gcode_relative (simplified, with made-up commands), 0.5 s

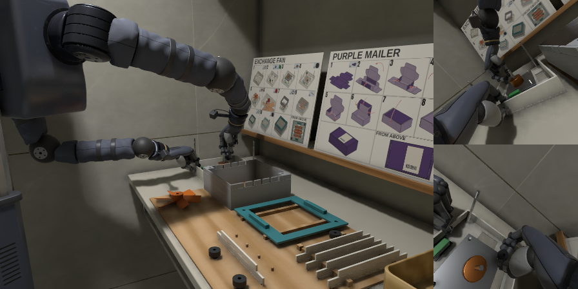R 657 -202 859, -5 -8 -100, 54 84 -9, 17, tips 15 29 125, 23 62 125, 6 61 125, -10 43 56, -22 42 51. L 522 -137 824, 47 -19 -86, -81 29 -50, 0, tips 13 -51 119, 16 -61 125, 7 -45 63, -10 -43 56, -22 -42 51. Base. Camera -427 -875 1189, 81 54 -22, 55 -83 -3

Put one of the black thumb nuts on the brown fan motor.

T1 G91 G1 X1.8 Y-1.4 Z-1.7 A0.0 B0.0 C0.0 S2.9
T2 M100 (thumb) 1.0 1.1 0.6
T2 M100 (index) 0.8 0.2 -1.1
